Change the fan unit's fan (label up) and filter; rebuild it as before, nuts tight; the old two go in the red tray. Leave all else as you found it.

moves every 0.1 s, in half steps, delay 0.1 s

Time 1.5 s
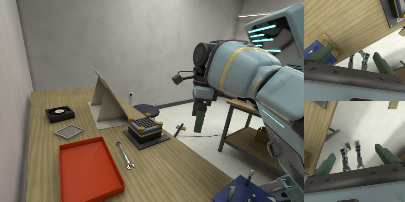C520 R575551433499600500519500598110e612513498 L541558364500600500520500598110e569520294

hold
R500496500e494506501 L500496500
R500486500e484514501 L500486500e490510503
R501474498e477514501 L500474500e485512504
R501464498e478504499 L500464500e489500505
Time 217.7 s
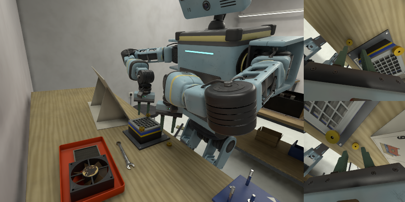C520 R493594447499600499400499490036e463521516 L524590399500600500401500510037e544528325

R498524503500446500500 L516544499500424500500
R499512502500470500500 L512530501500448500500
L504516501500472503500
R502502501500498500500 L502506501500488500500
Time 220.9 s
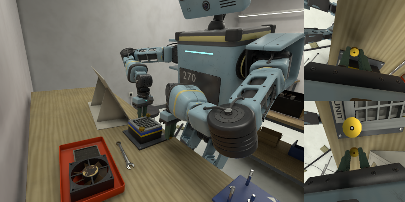C520 R491597446499600499432499427022e462519514 L527594401500600501429500429022e548541326

R491440476501398498500e493450480 L469444542498408499500e447474543
R486448472500396500500e493454475 L461472553500408500500e447474548
R483460465500396500500e494462471 L460502555500408500500e457490553
R481472454498394499500e494474461 L468530544500406500500e477520545
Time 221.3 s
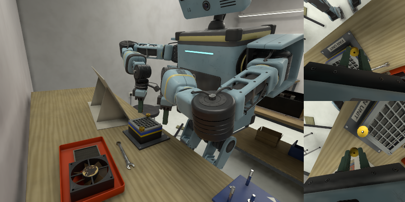C520 R489583440499600500509500400022e460506507 L519583412500600500496500400022e536535338

R477484446498394499500e494482454 L478544531499406502500e498542533
R476494441500396500500e496490448 L489534515499406502500
R472500440499398502500e497494446 L495522506503408502500e509524504
R473506446498404499500e498500452 L503504500506412502500e507506488
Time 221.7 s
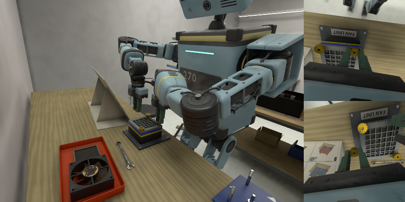C520 R484580428499600500577501436022e459503496 L515586416500600498562498422023e535540343

R475506452498416499500e498504459 L509486494504420501500
R484506464497436500500e500504470 L511478485502436501500
R492510477499458502500 L509482481500456500500
R495510489499480502500 L505498486500474500500
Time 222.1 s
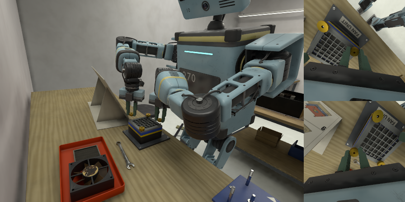C520 R480582419500600500599500483022e458503490 L516584415500600500592500461022e536541341

R498506496 L500504493
L500504497
R500502500500500500500 L500502500500500500500
hold
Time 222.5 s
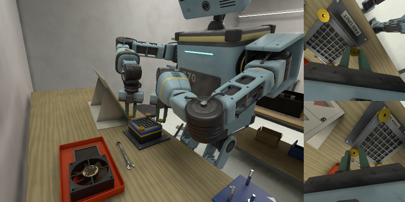C520 R479583418499600499600501492022e459504488 L517584413500600500596500472022e538542339

hold
R502502501 L500502500
R502506501 L500504500
R502508501 L501508498
R500510500 L501510498
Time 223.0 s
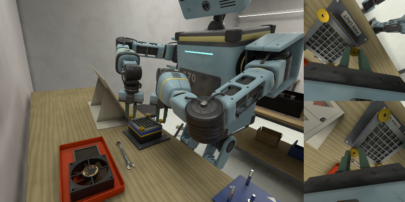C520 R479584418499600499600501492022e459505488 L517584413500600500596500472022e538542339

R500510500 L500510500
R500512500 L500510500
R500516500 L500508500
R500518500 L500506500
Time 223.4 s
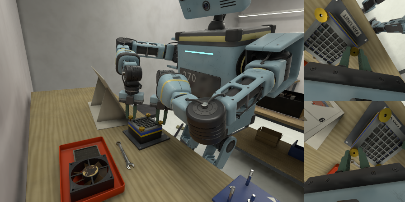C520 R479584418499600499600501492022e459505488 L517586413500600500596500472023e539543339

hold
hold
hold
hold
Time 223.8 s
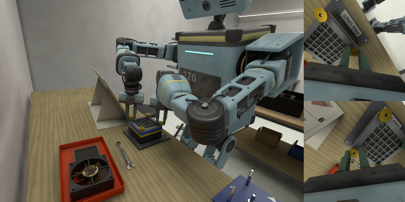C520 R479585418499600499600501492022e459505488 L517587413500600500596500472022e539543339

R500512500
R500510500
R498506499
R498502499
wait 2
R500506497
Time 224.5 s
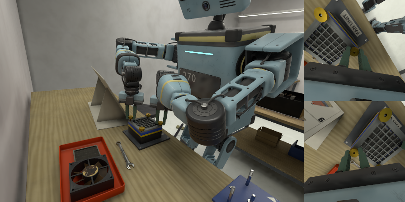C520 R479585417499600499600501492022e458506488 L517587413500600500596500472022e539544339

R500508500
R500508500
R500506500
R500504500
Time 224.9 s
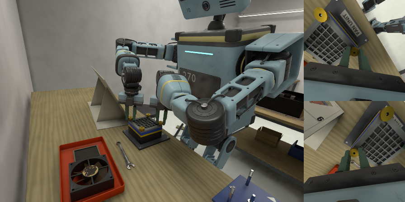C520 R479586417499600499600501492022e458506487 L517587413500600500596500472022e539544339

hold
hold
R502504501500544500500 L500504500500544500500
R502502501500588500500e500504500 L500504500500590500500
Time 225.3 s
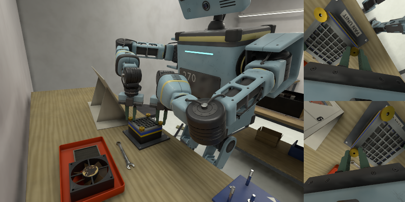C520 R479586417499600499599501488022e458506487 L517587413500600500595500468022e539543339

R502502501500606500500 L500504500500606500500
R503502500500608500500 L500504500500606500500
R503502500500608500500e502508501 L500504500500608500500
R503502500500608500500 L500502500500608500500
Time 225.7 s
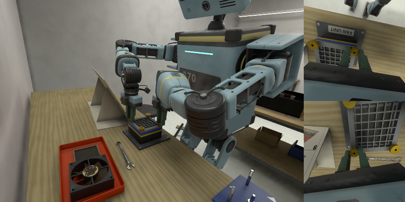C520 R479586417499600499562500422022e458508488 L517587413500600500545500411022e537537338

R503502500500608500500 L500502500500608500500
R504502498500608500500e500508500 L500502500500608500500
R504502498500606500500 L500502500500608500500
R504502498498606499500 L500502500501608498500
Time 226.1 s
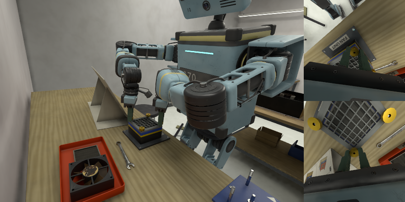C520 R479586418499600500477500403022e459510489 L517587413500600500457500410022e535529337

R505502496498608499500e500508500 L500500500501606498500
R504502495498608499500 L500500500500606500500e490470500
R504502495498608499500 L500500500500608500500
R504502495498608499500 L500500500500608500500
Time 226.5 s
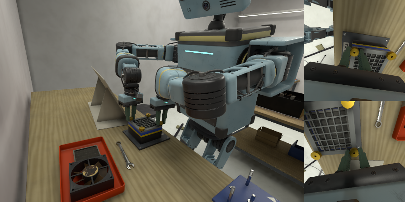C520 R479586418499600500420499440022e459511489 L517587413500600500409500459022e533525337

R502502494498608499500e500510500 L500500500500606500500
R502502494499608502500 L500500500501606498500
R502502494499608502500 L500500500501608498500
R500502493497608500500 L500500500500606500500
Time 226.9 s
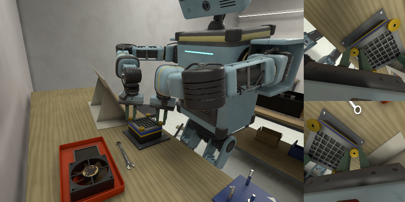C520 R479587418499600500403499526022e459514490 L517587413500600500411500546022e532519338

R500502493497610500500e502508501 L500500500500608500500e495474504
R499502494497608500500 L500500500501608498500
R499502494497608500500 L500500500501606498500
R499502494499608502500 L500500500500606500500
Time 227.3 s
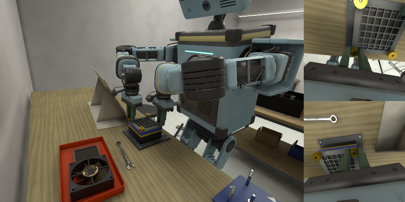C520 R480587418500600500452500588022e459516490 L517587413500600500472500596022e531515338

R498502496499608502500e502510501 L500500500500606500500
R498502496499608502500 L500500500500606500500
R498502496499608502500 L500500500500608500500
R498502496499608502500e500510503 L500500500500608500500
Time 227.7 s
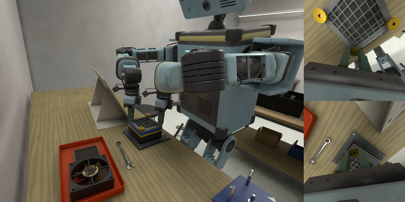C520 R480587418500600500529500596022e459519491 L517587413500600500549500587022e530511339

R497502498499608502500 L500500500500606500500
R498502499499602502500 L498500499500600500500
R498500499499564502500 L498500499500562500500e498486503
R498500499500524500500 L498500499500522500500
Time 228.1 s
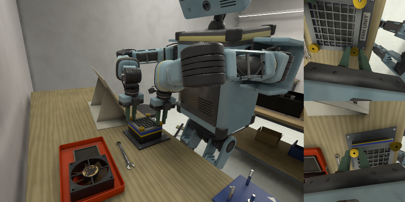C520 R479587417499600499581501559022e460521491 L517587413500600500592500540022e530509340

hold
hold
R500502500500456500510e498490499 L500500500500456500510
R500502500500414500508 L500500500500414500508
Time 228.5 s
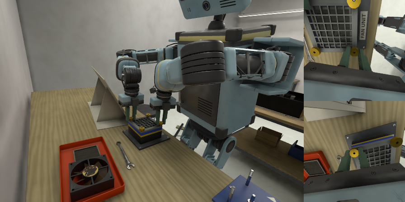C520 R479587417500600499581501559022e460522491 L517587413500600500591500540023e529508340

R498500499500400500500 L501502498500400500500
R500500500500398500500e500486497 L501502498500398500500
R500500500500396500500 L500500500501396498500
R500500500500396500500 L499500502500396500500
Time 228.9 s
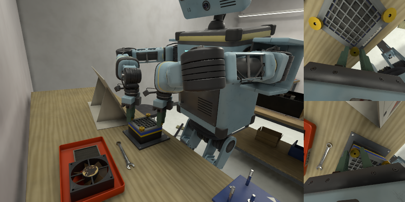C520 R479587417499600499519501598030e459519491 L517587413500600500539500592030e530511339

R502504501501396498500e497488498 L500502500500396500500
R500500500500398500500 L500500500500398500500
R498498499500398500500 L501500498500398500500
R500500500500396500500 L502500501500396500500
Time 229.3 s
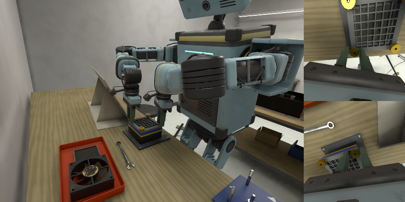C520 R479587417499600499445500583030e459516490 L517587413500600500463500593030e531515338

R500502500500398500500e500486497 L500500500500396500500
R499500502500398500500 L500500500500398500500
R500498500500398500500 L500500500500398500500
R502502501501398498500 L500502500500398500500e503516500
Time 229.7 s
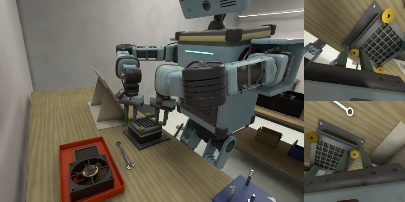C520 R479587417499600499402499520030e459514490 L517587412500600500408500540030e532519337

R500500500500396500500 L500500500500398500500
R498500499500396500500e498486496 L500500500500398500500
R500500500500398500500 L502500501500398500500
R500500500500398500500 L500500500500396500500
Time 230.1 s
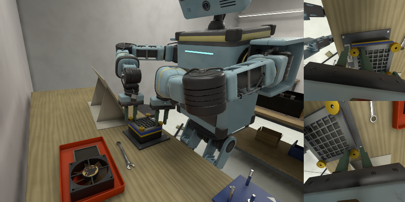C520 R479587417499600499421499438030e459512489 L517587413500600501410500456030e533525337

R500500500500396500500e500488497 L500500500500396500500
R500500500500398500500 L500500500498398499500
R500500500500398500500 L500502500498398499500
R502500501500398500500 L500502500499398502500
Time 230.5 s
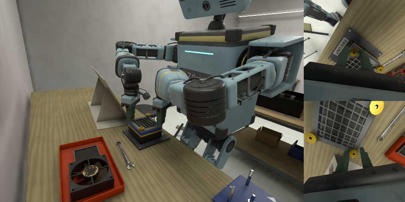C520 R479587417499600499487499401030e459510488 L517587413500600501467501406030e535530337

R500500500500396500500e501488496 L500500500499396502500
R500500500500396500500 L500498500500396500500
R500500500500398500500 L500500500500398500500
R500502500500398500500 L500502500500398500500
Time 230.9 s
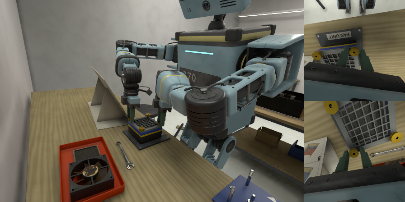C520 R479587417499600499552500415030e459508488 L517587412500600501534501406030e536534337

R500500500500396500500e501490496 L499500502500398500500
R500500500500398500500 L500500500498398499500
R500500500500398500500 L500500500498398499500e507524508
R500500500500412500488 L502502501500412500488
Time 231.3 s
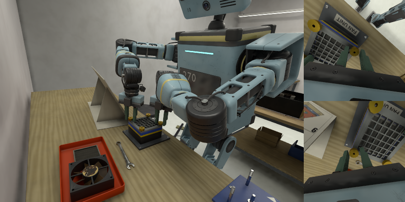C520 R479587417499600499599501485030e459507487 L517587413501600500594500465030e539542339

R500498500500482500500 L500500500500482500500
R500500500500560500500e500500500 L500500500500560500500
R500500500500596500500 L500500500500598500500
R500500500500604500494 L500500500500604500500
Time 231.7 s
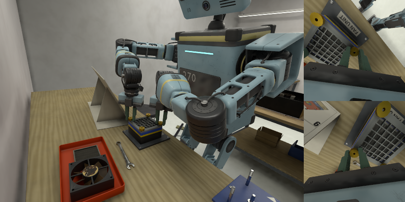C520 R479587417499600499596501471022e459507487 L517587413500600500588500452023e538542339

R501500498500604500500e500506503 L500500500502602501494
R501500498500604500500 L500500500502604501500
R501500498500604500500 L500500500500604500500
R501500498500602500500e499504502 L500500500500602500500
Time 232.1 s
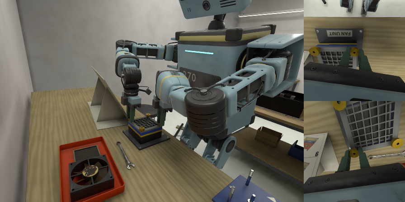C520 R479587418499600500539500408022e459509488 L517587413500600500519500402022e536534338

R501500498500602500500 L501500498500602500500
R502500497500602500500 L501500498500604500500
R502500497500604500500 L501500498501604498500e492470497
R502500497500604500500 L501500498501604498500
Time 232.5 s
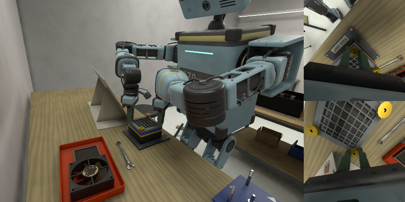C520 R479587418499600500473500404022e459510489 L517587413500600500453500412022e535530337

R502500497500604500500e500504500 L501500498501604498500
R502500497500604500500 L501500498500602500500
R501500496499602502500 L501500498500602500500
R501500496499602502500 L501500498501604498500
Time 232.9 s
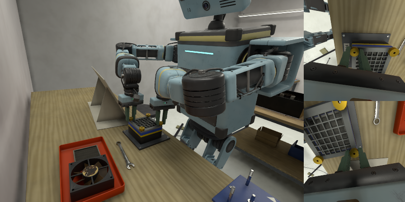C520 R479587418500600500413499451022e459512489 L517587413500600500405500469022e533524337

R501500496500602500500e500506500 L501500498501604498500
R501500496500604500500 L500500497501604498500
R501500496499604502500 L500500497500602500500e494474501
R499500494499604502500 L500500497500602500500
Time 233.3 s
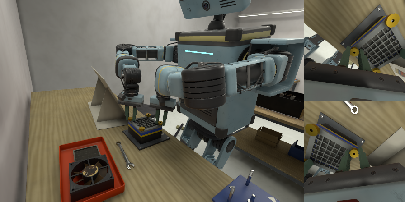C520 R479587418500600500403500526022e459514490 L517587413500600500411500546022e532520338

R499500494500602500500 L500500497500602500500
R499498494500602500500e500506500 L500500497500602500500
R499500494499604502500 L498500499500604500500
R498500496499604502500 L498500499500604500500
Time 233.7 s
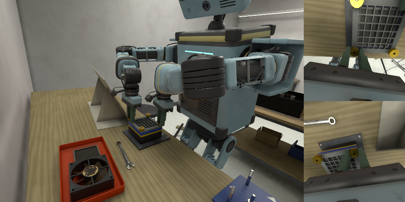C520 R479587418500600500458500591022e459517490 L517587413500600500478500597022e531514338

R498498496499602502500 L498500499500602500500
R498498496499602502500e502506501 L498500499500602500500
R498498496500604500500 L498500499500604500500
R498500496500604500500 L500500500500604500500
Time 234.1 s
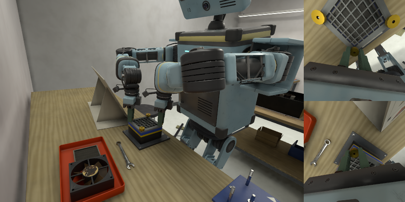C520 R479587418500600500534501594022e459519491 L517587413500600500553500585022e530511339

R497498498499602502500e502510501 L500500500500602500500
R498498499500596500500 L500500500500596500500
R498498499500560500500 L500500500500560500500
R498498499500522500500 L500500500500522500500
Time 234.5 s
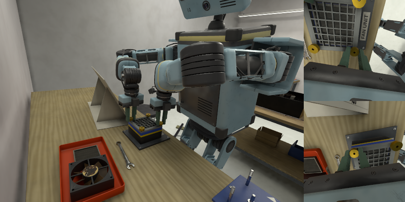C520 R479587418500600499582501558022e460521492 L517587413500600500592500539022e530509340

hold
hold
R498498499500456500510 L500500500500456500510e500500500
R498498499500414500508 L500500500500414500508
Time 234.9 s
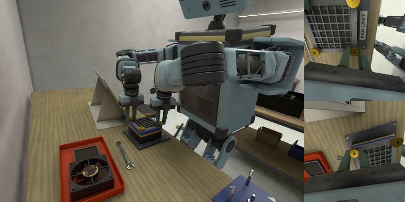C520 R479587418500600499582501557023e460522492 L517587413500600500592500539023e530508340

R500500500500396500500e496484495 L500500500500398500500
R502502501500396500500 L500500500500396500500
R502500501500396500500 L500500500500396500500
R500500500500396500500e501486496 L500500500500396500500
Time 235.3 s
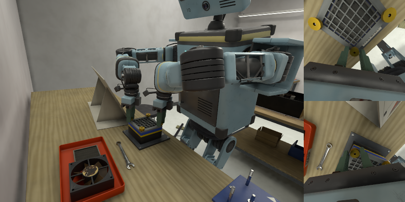C520 R479587417499600499510501600030e459519491 L517587413500600500530500595030e530512339

R500502500500398500500 L500500500500398500500
R500500500500398500500 L500500500500398500500
R500500500500398500500e498488496 L500502500500396500500
R500498500500396500500 L500500500500396500500
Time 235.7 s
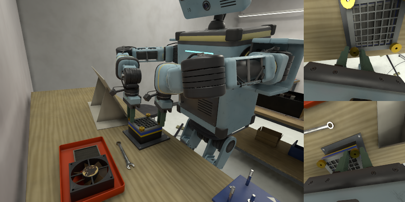C520 R479587417499600499437500578030e459516490 L517587413500600500455500589030e531516338

R500500500500396500500 L500500500500398500500
R500500500500398500500e500488497 L500500500500398500500e504512498
R500500500500398500500 L500500500500396500500
R500500500500396500500 L500498500500396500500
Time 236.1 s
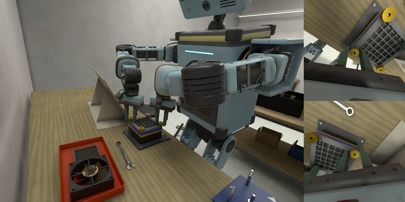C520 R479587417499600499402499522030e459514490 L517587413500600500409500541030e532519338

R500502500500396500500e498488496 L500500500500398500500
R500500500500398500500 L500500500499398502500
R500498500500396500500 L500500500500396500500
R500498500500396500500 L500500500500396500500
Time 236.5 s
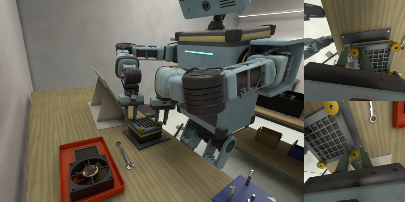C520 R479587417499600499415499447030e458512489 L517587413500600500406500466030e533523337

R500500500500398500500e501488496 L500500500500398500500
R500500500500398500500 L500500500498398499500
R500500500500396500500 L500500500500398500500
R500502500500396500500e501492496 L500502500499398502500
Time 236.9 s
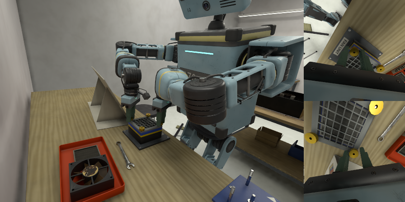C520 R479587417499600499487499401030e459510488 L517587413500600501466501406030e535530337

R500500500500398500500 L500500500500396500500
R500498500500398500500 L500500500500396500500
R500500500500396500500e500492497 L501502498498396499500
R500500500500396500500 L500500500498398499500
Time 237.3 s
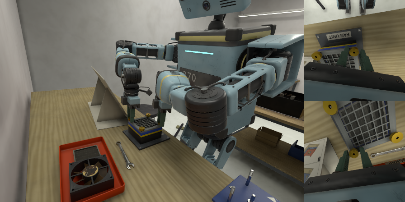C520 R479587417499600500552500414030e459509488 L517587413500600501533501406030e536534337

R500500500500398500500 L499500502500398500500
R500500500500398500500e501490498 L502500501499396502500
R500500500500396500500 L502500501497398500500
R500500500500410500488 L500500500500412500488
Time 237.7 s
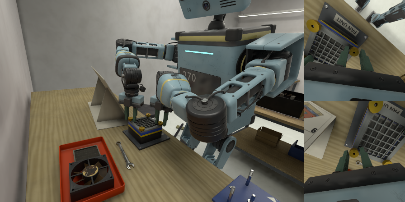C520 R479587417499600500597501475030e459507487 L517587413500600500590500456030e538541338

R500502500501484498500 L500502500500482500500
R500500500500560500500e499500502 L498500499500560500500
R500498500500596500500 L500498500500598500500
R502500501500604500500 L500500500500602500500e487464491
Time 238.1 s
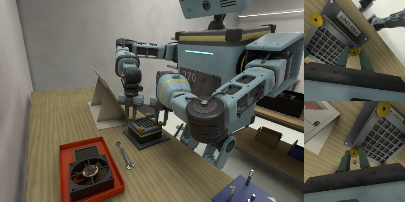C520 R479587417499600500593501463022e459507487 L517587413500600500582500443028e538540339

R502500501500604500493 L502500501501602498500
R503500500500604500504e500504503 L500500500501604498500
R503500500500604500500 L500500500500604500500
R503500500500604500500 L501500498502604501492
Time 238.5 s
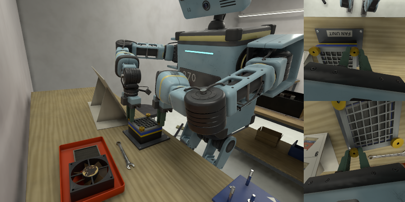C520 R479587417499600500548500412022e459508488 L517587413501600500528500404024e536535338

R504500498500602500500 L501500498502602501500
R504500498500602500500e498504499 L501500498500602500500
R504500498500602500500 L501500498500604500500
R504500498500604500500 L501500498500604500500
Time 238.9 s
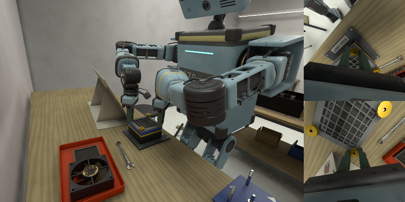C520 R479587418499600500464499407022e459510489 L517587413500600500445500417024e534528337

R504500495500604500500 L501500498500604500500e492470501
R504500495500602500500 L501500498500602500500
R504500495500602500500e500506500 L501500498500602500500
R502500494499604502500 L501500498500604500500
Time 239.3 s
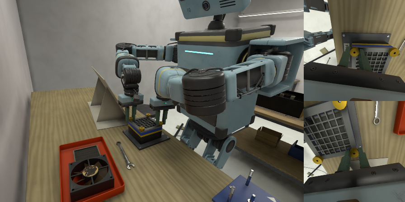C520 R479587418499600500413499451022e459512489 L517587413500600500405500470024e533524337

R502500494499604502500 L501500498500604500500
R500500493497602500500e502508501 L500500497500604500500
R500500493497602500500 L500500497500604500500
R500500493499604502500 L500500497500602500500
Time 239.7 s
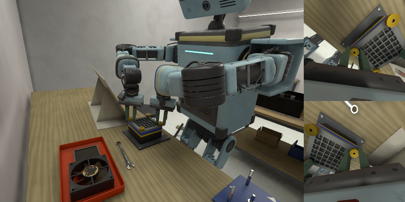C520 R479587418499600500403499525022e459514490 L517587413500600500411500545024e532519338

R499500494499604502500 L500500497500602500500
R499500494499604502500e499508502 L500500497500604500500
R498500493499604502500 L498500499500604500500
R496498495499602502500 L498500499500602500500e495476504
